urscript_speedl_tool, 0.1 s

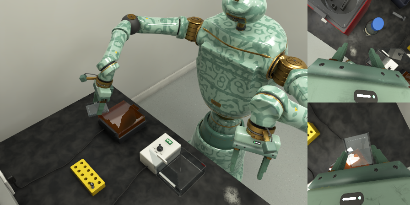R -245 805 835, -32 94 -13, -36 1 93, 72. L 264 644 410, -12 94 -32, -94 0 34, 65. Camera 922, 0 68 73, 100 0 0

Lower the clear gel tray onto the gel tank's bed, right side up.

speedl(in_tool([-0.111, -0.197, -0.042, 0.08, 0.00, -0.23]), a=5) # right
rq_move(95) # right
speedl(in_tool([0.000, 0.000, 0.000, 0.00, 0.00, 0.00]), a=5) # left
rq_move(104) # left
